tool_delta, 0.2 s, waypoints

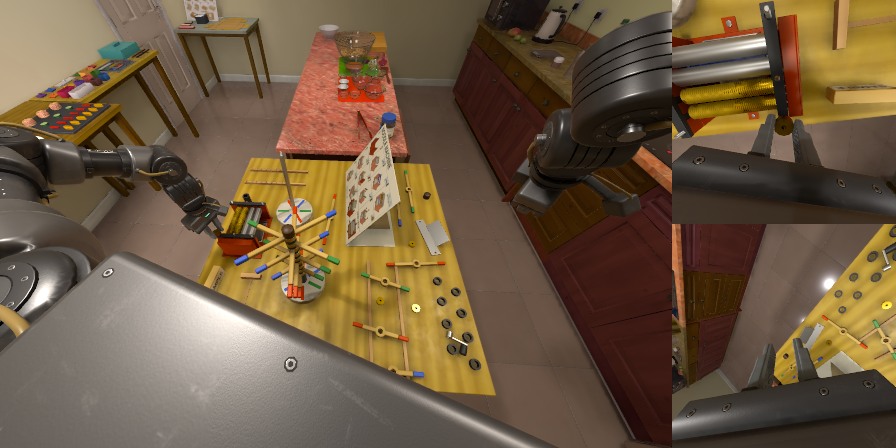R 392 340 304, 42 86 28, -60 49 -63, 26. L -413 642 433, 0 100 0, -40 0 -92, 25. Base. Head 22 54. Camera 759, 0 81 59, 100 0 0

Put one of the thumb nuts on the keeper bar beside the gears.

R500500500 L501499500500500478515 E500500
